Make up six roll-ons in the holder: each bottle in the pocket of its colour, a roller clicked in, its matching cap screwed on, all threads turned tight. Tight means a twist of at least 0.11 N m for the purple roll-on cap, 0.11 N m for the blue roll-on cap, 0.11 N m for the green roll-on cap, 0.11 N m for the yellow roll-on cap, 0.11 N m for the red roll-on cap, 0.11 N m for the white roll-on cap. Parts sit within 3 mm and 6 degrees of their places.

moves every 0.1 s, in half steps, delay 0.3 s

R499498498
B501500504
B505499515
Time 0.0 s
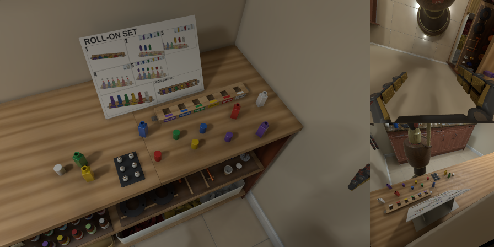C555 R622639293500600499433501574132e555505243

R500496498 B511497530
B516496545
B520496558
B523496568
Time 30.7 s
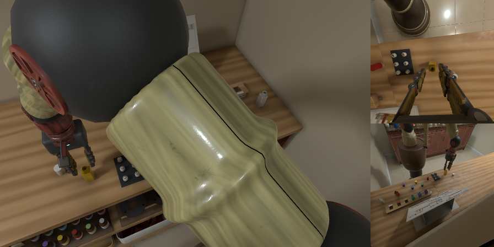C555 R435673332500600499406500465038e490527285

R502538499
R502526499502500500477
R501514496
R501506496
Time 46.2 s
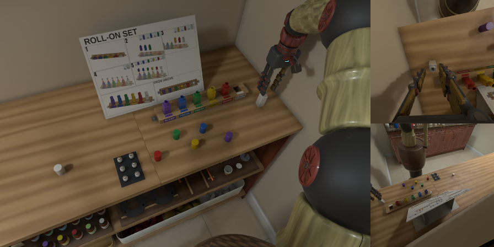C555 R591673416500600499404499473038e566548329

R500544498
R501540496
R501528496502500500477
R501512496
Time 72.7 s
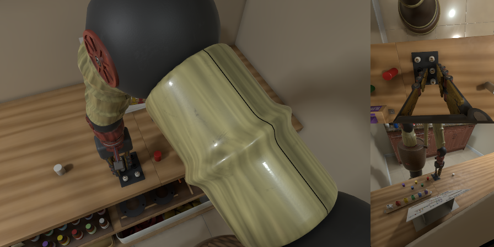C555 R460690338500600500408500461025e497532294

R500496498
hold
hold
R500482498
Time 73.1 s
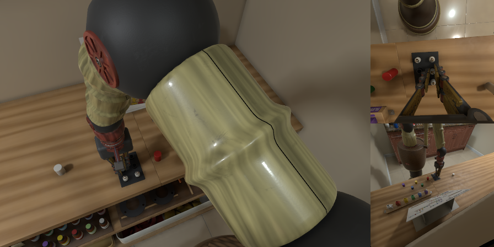C555 R460691338500600499408500462014e497532295

R506468501
R522456520
R541454541
R556454564
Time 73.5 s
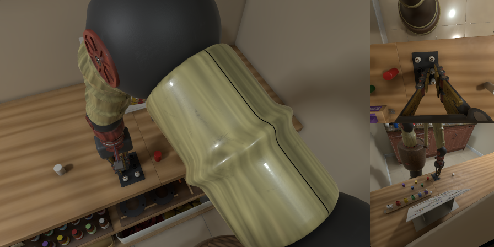C555 R460690338500600499408500461013e497532294

R567460575
R572468581
R574470581
R574474581
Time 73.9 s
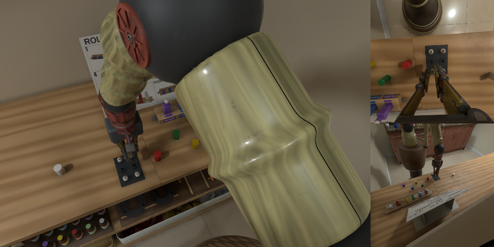C555 R469680348500600499408499461013e504527295

R574472581
R574474581
R574474581
R574474583
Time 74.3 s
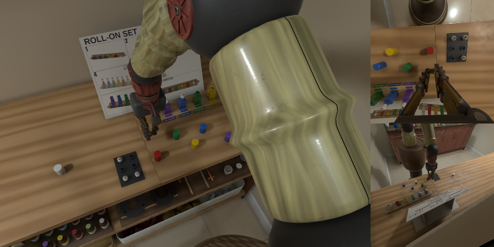C555 R484675366499600499408499461013e513527301

R574474581
R574474583
R574474581
R574478583
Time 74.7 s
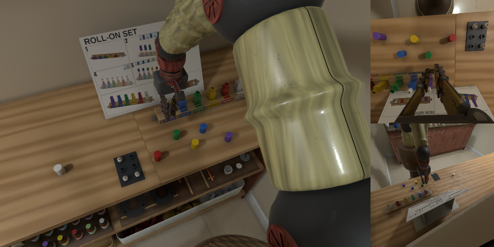C555 R499670383500600498408499462013e521528308

R572482581
R565494570
R552504557
R531514533
